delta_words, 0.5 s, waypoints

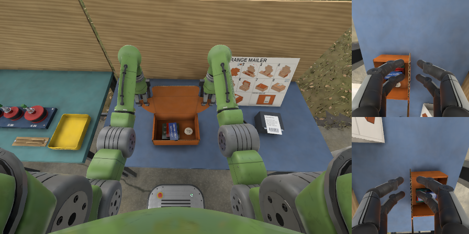R 153 613 452, -3 100 -4, 1 -4 -100, 26, tips 18 -21 146, 18 20 147, -18 21 147, -18 -20 147. L -158 612 450, 4 100 -4, -1 4 100, 26, tips 18 21 146, 18 -21 147, -18 -21 147, -18 21 147. Base. Head 0 60. Camera 1598, 0 87 50, 100 0 0

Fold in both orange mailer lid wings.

R right 0 close 15t500507500i500491500m500491500r500509500 L right 1 close 16t500493500i500509500m500509500r500489500 B500500500 E501500
